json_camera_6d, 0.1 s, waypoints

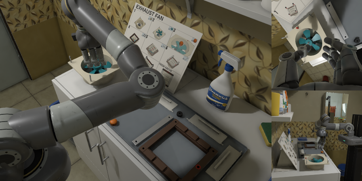R -173 -153 1057, 12 52 85, 10 84 -53, 40, tips 0 -32 175, 30 31 178, 0 32 178, -30 32 178. Camera 809, -2 -70 -71
{"arm": {"position": [-0.173, -0.153, 1.057], "rotation": [0.988, -0.148, -0.045, 0.102, 0.842, -0.530], "gripper": 0.040, "thumb": [0.000, -0.032, 0.175], "index": [0.030, 0.031, 0.178], "middle": [0.000, 0.032, 0.178], "ring": [-0.030, 0.032, 0.178]}}

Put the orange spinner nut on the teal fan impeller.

{"arm": {"position": [-0.146, -0.098, 0.984], "rotation": [0.975, -0.220, -0.017, 0.185, 0.854, -0.486], "gripper": 0.039, "thumb": [0.000, -0.033, 0.176], "index": [0.030, 0.030, 0.178], "middle": [0.000, 0.031, 0.178], "ring": [-0.030, 0.032, 0.178]}}
